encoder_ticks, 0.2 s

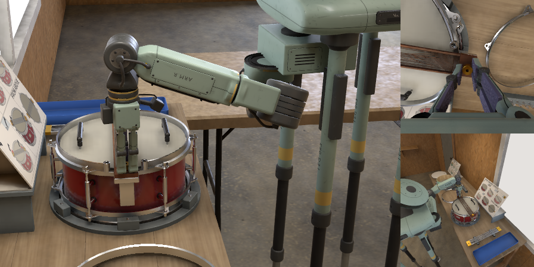R joints -80 107 71 88 72 108 164, 654 285 1006, 0 0 -100, -5 100 0, 19. Torso joints 593. Base. Camera 825 1581 1658, -23 -88 -41, -97 25 1
1134,3267,2860,3048,2872,3280,3916,19,593,0,0,2048

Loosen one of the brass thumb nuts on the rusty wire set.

1128,3286,2879,3047,2854,3260,3668,12,593,0,0,2048
